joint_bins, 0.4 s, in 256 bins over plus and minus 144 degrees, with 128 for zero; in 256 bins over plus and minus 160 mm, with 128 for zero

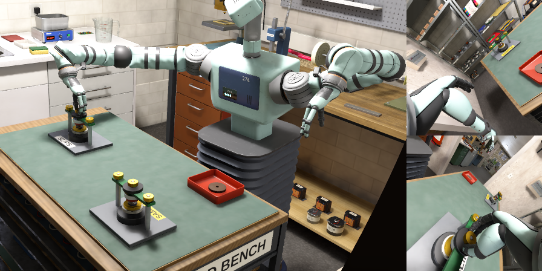R joints 70 68 -43 64 148 -106 -31, 564 -348 135, -1 0 -100, 23 97 0, 24, tips 12 22 105, 20 58 105, 6 58 106. L joints 70 127 -49 111 134 -73 33, 397 459 282, 0 0 -100, -100 0 0, 81, tips 13 10 103, 18 -89 104, 3 -90 105. Torso joints 240. Camera 1547 996 767, -72 -57 -40, -64 76 7

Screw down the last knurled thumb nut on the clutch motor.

124 140 123 151 99 157 171 17 129 137 125 127 123 126 127 122 126 128 128 128 128 128 128 128 255 128 128 128 128 128 128 128 128 128 128
